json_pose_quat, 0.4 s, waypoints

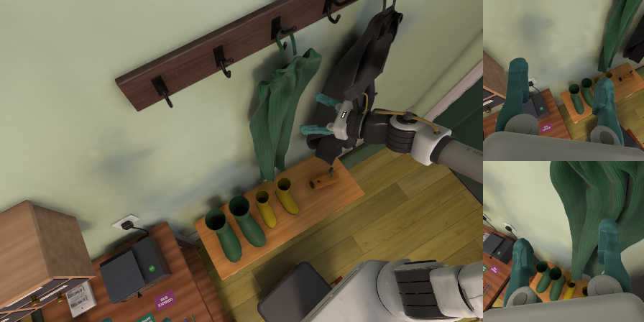R 507 -272 1495, 88 31 -36, 37 -92 11, 72. L 396 244 1600, 75 -49 -44, -65 -69 -33, 72. Camera 328 48 2100, 31 -19 -93, -65 -75 -7
{"right": {"position": [0.507, -0.272, 1.495], "rotation": [0.062, -0.803, -0.187, -0.563], "gripper": 0.072}, "left": {"position": [0.396, 0.244, 1.600], "rotation": [0.054, 0.753, -0.391, 0.526], "gripper": 0.072}}

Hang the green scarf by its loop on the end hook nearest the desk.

{"right": {"position": [0.535, -0.278, 1.544], "rotation": [-0.032, -0.782, -0.077, -0.618]}, "left": {"position": [0.395, 0.244, 1.600], "rotation": [0.057, 0.753, -0.391, 0.527]}}
